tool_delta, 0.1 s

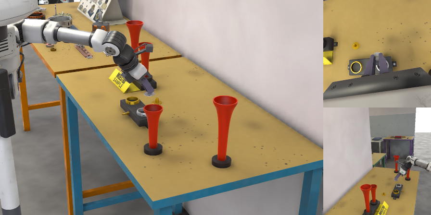R -37 708 1734, 49 82 29, 51 0 -86, 12. Base. Camera 826, 0 41 91, 100 -1 0

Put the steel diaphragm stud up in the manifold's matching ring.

R457490484499499502498 B500500500
